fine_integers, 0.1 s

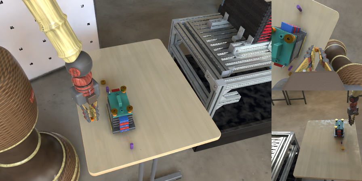R 447 -165 802, 0 0 -100, -87 -49 0, 14. Camera 512 -713 1538, 14 66 -74, 98 -20 1
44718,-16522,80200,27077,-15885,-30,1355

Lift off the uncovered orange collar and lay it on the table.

44675,-16458,75669,25218,-18743,130,938
